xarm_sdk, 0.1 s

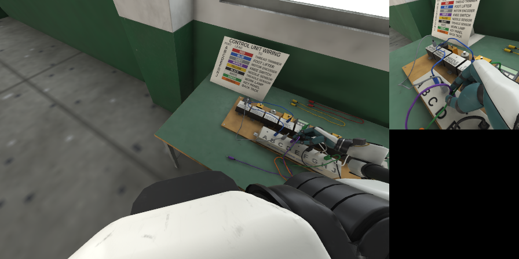R 248 -587 107, 22 70 -68, 97 -25 6, 4, tips 15 32 124, 16 59 126, 6 43 74, -10 41 66, -22 39 60. Base. Head -12 57. Camera 69 -22 688, 50 -11 -86, -21 -98 0
arm.set_servo_cartesian([248.2, -587.5, 106.7, 175.3, -46.9, 78.9])
arm.set_gripper_position(38)
arm.move_thumb(15.4, 31.8, 124.4)
arm.move_index(15.7, 59.0, 125.8)
arm.move_middle(6.3, 43.2, 74.1)
arm.move_ring(-9.8, 40.5, 65.7)
arm.move_little(-21.6, 39.3, 59.7)
base.move(0.0, 0.0, 0.0)
head.move(-12.3, 57.4)

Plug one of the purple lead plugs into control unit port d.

arm.set_servo_cartesian([248.6, -587.4, 101.1, 175.3, -46.9, 78.9])
arm.set_gripper_position(0)
arm.move_thumb(14.9, 36.3, 124.4)
arm.move_index(16.2, 53.5, 125.9)
arm.move_middle(6.3, 43.2, 74.2)
arm.move_ring(-9.8, 40.6, 65.6)
arm.move_little(-21.4, 39.4, 59.8)
base.move(0.1, 0.1, 0.0)
